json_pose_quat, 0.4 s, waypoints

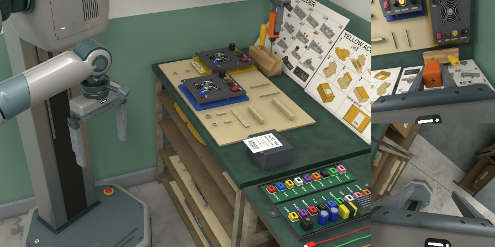R 467 -231 300, 0 0 -100, 0 -100 0, 128. L 292 929 218, 0 0 -100, -89 46 0, 42. Base. Camera 1230 -819 1027, -52 64 -57, 77 64 1
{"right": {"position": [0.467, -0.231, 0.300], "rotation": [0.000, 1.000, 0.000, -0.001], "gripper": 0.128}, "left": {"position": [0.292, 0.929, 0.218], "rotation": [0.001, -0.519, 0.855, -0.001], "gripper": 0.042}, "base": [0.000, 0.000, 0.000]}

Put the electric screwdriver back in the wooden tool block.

{"right": {"rotation": [-0.001, 1.000, 0.000, -0.001]}, "left": {"position": [0.292, 0.929, 0.194], "gripper": 0.032}, "base": [0.000, 0.000, -0.001]}
